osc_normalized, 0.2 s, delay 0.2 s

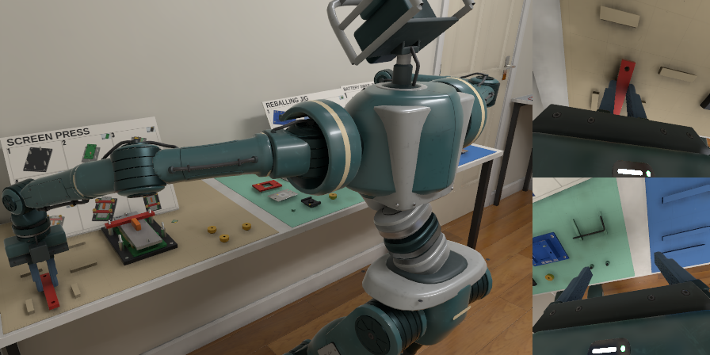R 417 -418 139, -1 1 -100, 0 -100 -1, 110. L 385 691 19, 0 0 -100, 0 -100 0, 19. Base. Camera -516 714 564, 77 -52 -37, -57 -82 -2

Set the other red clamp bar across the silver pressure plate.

[0.000, 0.000, 0.000, 0.000, 0.000, 0.000, -1.00, 0.009, -0.054, 0.216, 0.004, 0.010, -0.085, 1.00, 0.000, 0.000, 0.000]
